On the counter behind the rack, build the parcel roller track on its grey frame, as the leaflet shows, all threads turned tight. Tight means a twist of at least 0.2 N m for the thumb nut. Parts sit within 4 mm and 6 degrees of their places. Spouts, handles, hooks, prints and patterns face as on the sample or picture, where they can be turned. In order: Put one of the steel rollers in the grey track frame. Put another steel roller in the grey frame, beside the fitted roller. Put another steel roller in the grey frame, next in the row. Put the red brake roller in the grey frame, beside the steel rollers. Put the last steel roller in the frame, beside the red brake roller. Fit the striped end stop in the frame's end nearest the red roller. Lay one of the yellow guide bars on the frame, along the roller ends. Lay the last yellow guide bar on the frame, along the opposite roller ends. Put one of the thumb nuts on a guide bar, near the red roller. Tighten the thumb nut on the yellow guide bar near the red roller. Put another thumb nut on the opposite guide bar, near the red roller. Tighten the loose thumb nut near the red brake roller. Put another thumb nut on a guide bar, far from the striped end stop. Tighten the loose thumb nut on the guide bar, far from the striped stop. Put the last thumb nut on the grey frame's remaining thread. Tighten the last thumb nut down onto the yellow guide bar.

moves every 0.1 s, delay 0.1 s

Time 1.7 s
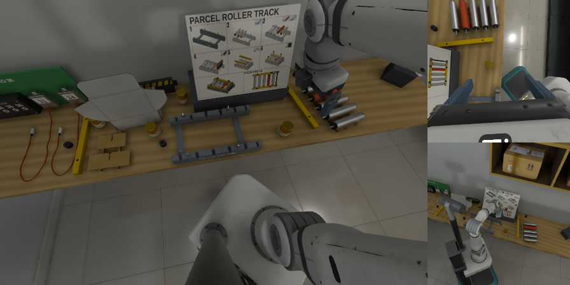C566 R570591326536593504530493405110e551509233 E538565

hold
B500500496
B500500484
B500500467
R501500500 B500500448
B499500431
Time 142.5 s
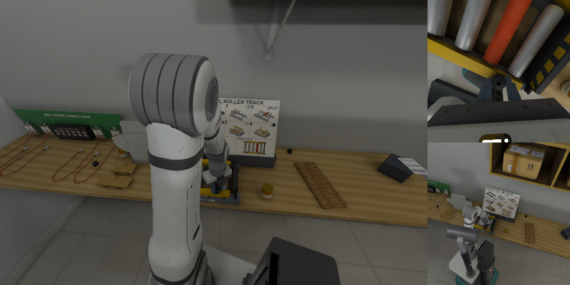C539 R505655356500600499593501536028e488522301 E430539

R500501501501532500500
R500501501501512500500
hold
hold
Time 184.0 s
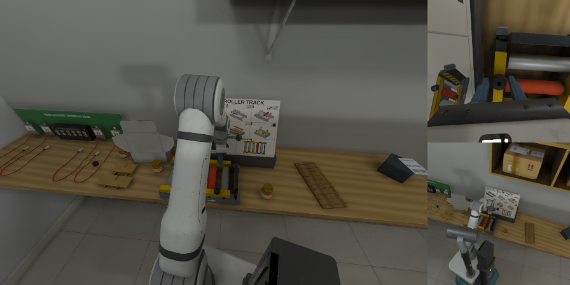C539 R510655403500600500504500400041e493537332 E430539

R500500500500461500500
R500500500500454500500
R500499499500454500500
R500499500500454500500
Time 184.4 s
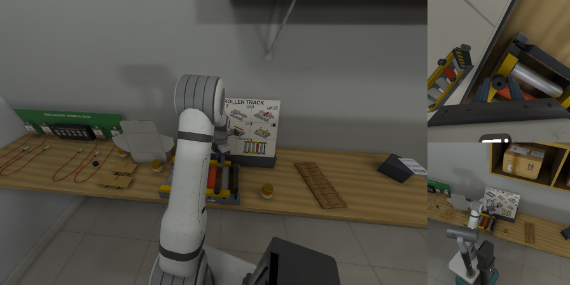C539 R510655403500600500556500417037e493537332 E430539

R500500500500458500500
R500500500500474500500
R500500500500490500500
hold
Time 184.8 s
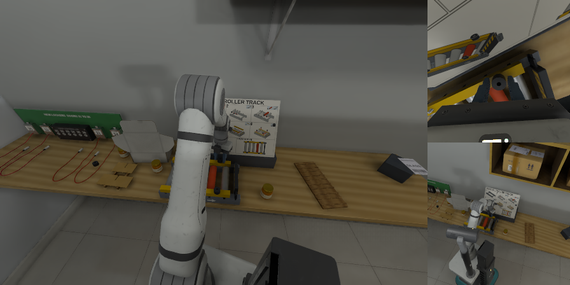C539 R510655403500600500589500454037e493537332 E430539

hold
R500500500500501500487
hold
hold
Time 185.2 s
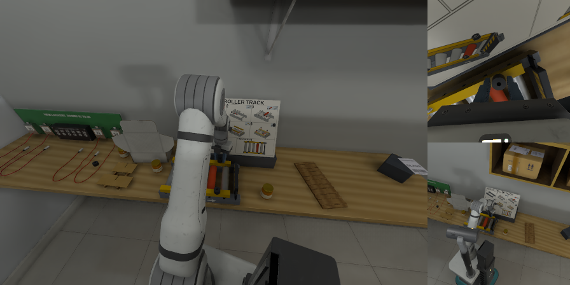C539 R510655403500600500589500454034e493537332 E430539

hold
R500500500500504500500
R500500500500523500495
R500500500500543500500
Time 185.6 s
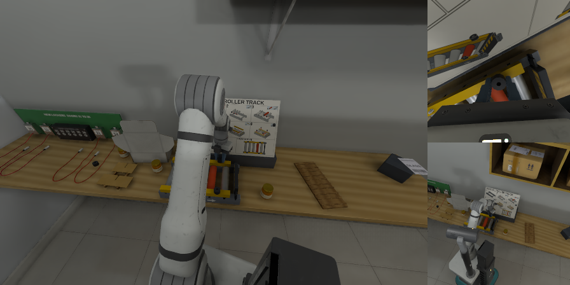C539 R510655403500600500585500448028e493537332 E430539

R500500500500552500500
R500500500500554500500
R500500500500554500500
R500500500500554500500
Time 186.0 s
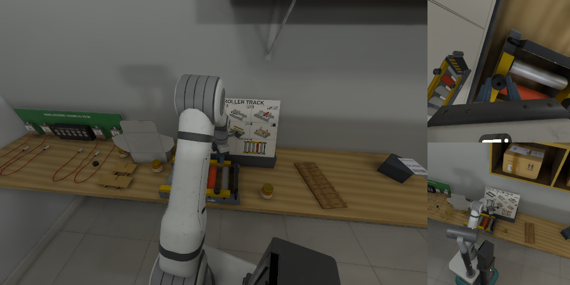C539 R510655403500600500524500403028e493537332 E430539

R500500500500555500500
R499500500500555500500
R500500500500554500500
R500500501500554500500
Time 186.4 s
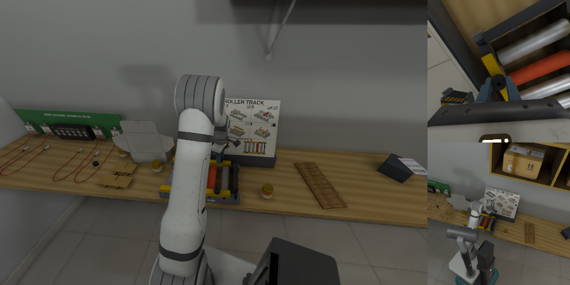C539 R510655402500600499445499416028e493537332 E430539

R500500501501555500500
R500500501501555500500
R500500501500554500500
R500500501500554500500
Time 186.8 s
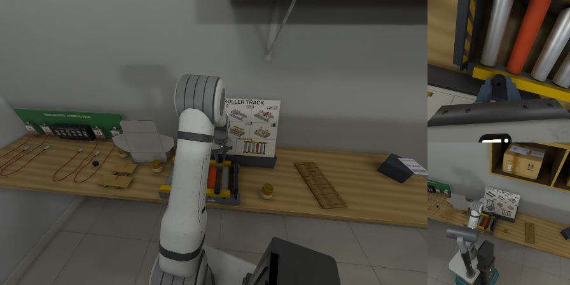C539 R510655402500600499401500484028e493537332 E430539

R500500501501554500500
R500500501501554500500
R500500501500555500500
R500500501500555500500
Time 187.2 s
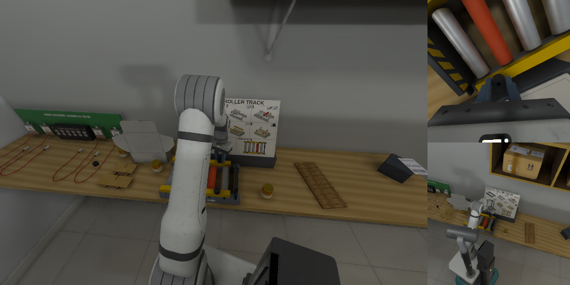C539 R510655402500600499421500561028e493537332 E430539

R500500501501554500500
R500500501501554500500
R500500501500555500500
R500500500500555500500
